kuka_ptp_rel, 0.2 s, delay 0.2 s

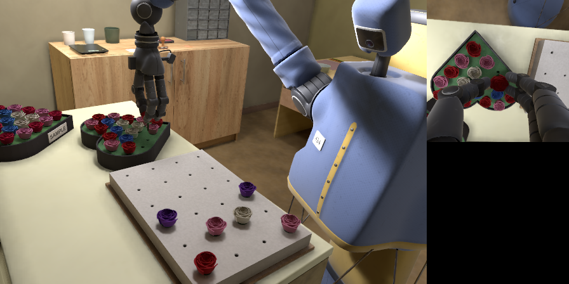R joints 146 31 -123 112 -71 42 54, 654 -150 904, 0 3 -100, -35 93 2, 27, tips 0 -25 176, 15 24 178, -15 25 178. Torso joints 305. Base. Camera 750 730 1256, -28 -85 -44, -96 28 8

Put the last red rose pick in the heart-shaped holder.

PTP_REL {A1 -0.86, A2 0.35, A3 0.09, A4 0.79, A5 0.45, A6 -1.14, A7 0.70}
GRIP(12.6)
